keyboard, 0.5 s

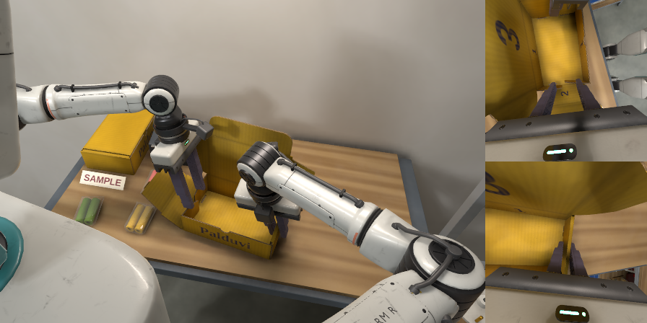R 108 668 449, 24 96 13, 91 -18 -37, 16. L -90 630 519, 19 98 -11, -35 -4 -94, 51. Base. Camera 1517, 3 71 71, 100 -4 0

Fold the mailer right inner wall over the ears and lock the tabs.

R> d4 f10 s1 k3 e2 l8 x15
